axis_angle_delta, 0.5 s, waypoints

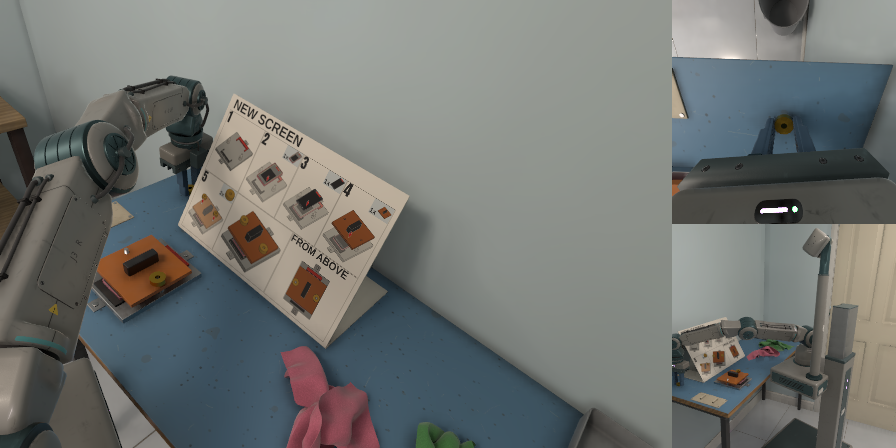R 468 592 18, 0 0 -100, 93 36 1, 25. Camera 171 -240 673, 52 56 -64, 80 -57 15

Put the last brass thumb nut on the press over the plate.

position: -2.5 0.6 1.8; rotation: 0.00 0.00 1.00 16.9; gripper: 1.7
